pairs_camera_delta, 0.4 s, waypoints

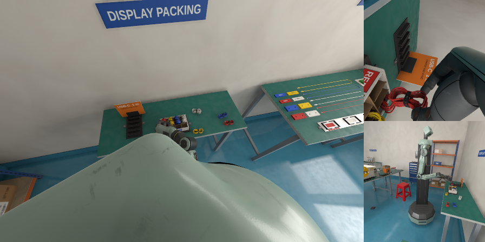R -118 15 788, -12 -52 85, -99 4 -11, 15, tips 20 32 148, 20 79 150, 8 54 76, -14 51 67. Base. Head 56 59. Camera 1597, 0 -52 -85

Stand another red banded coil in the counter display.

position x=-1 y=+5 z=+9 rotation rx=+1.6 ry=+0.0 rz=-1.9 grip=-15 thumb thumb_x=+1 thumb_y=+10 thumb_z=-2 index index_x=+1 index_y=-9 index_z=-2 middle middle_x=+0 middle_y=+0 middle_z=+0 ring ring_x=+0 ring_y=+0 ring_z=+0 | base forward=+0 left=+0 turn_left=+0.0 | head pan=-0.1 tilt=+0.0
